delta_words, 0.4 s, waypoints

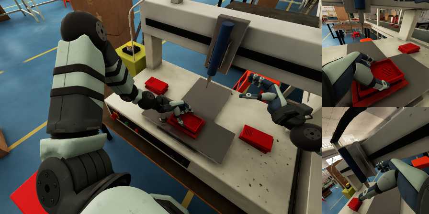R 283 324 344, -81 9 58, 57 -12 81, 81, tips 13 -10 103, 18 89 104, 3 90 105, -11 90 102. L 114 514 345, 60 66 -45, -60 -1 -80, 45, tips 13 0 105, 13 -77 106, 6 -38 52, -8 -36 47. Camera 585, 0 79 62, 100 0 0

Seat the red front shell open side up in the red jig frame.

R right 0 tipaway 0 L left 1 down 2 away 1 close 15t501482500i501518500m500500500r500500500
